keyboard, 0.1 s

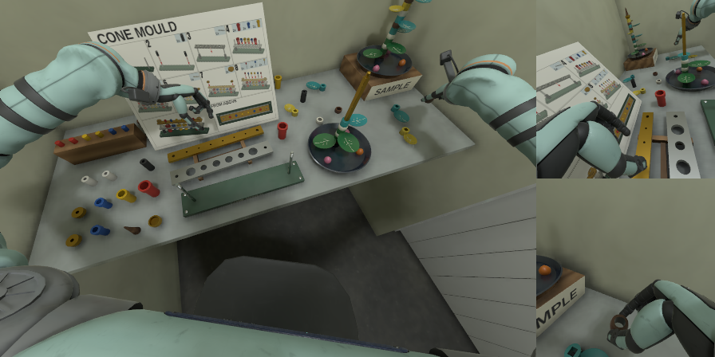R 478 377 461, -14 83 53, 97 0 25, 10, tips 13 23 104, 13 55 105, 5 36 55. L -174 334 344, 36 91 -22, -52 0 -85, 21, tips 13 -16 105, 13 -62 105, 5 -37 62. Base. Camera 465, -2 89 46, 100 3 0

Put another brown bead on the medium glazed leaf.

R> a21 r17 s6 q4 x10 L> x1
